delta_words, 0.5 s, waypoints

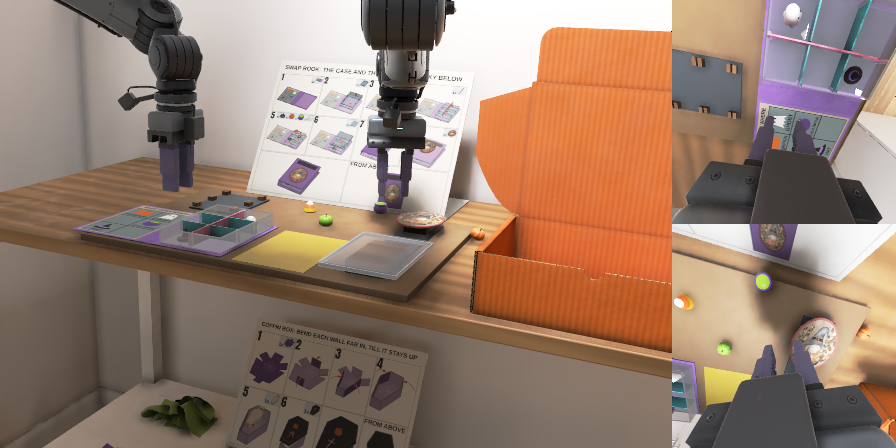R 108 295 1261, 0 100 0, 100 0 1, 28. L -260 294 1253, 0 100 0, -41 0 -91, 29. Base. Camera 376, 1 28 96, 100 -3 0

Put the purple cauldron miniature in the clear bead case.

R left 13 down 18 away 87 cw 24 L left 85 away 28 tipaway 0 B500500500
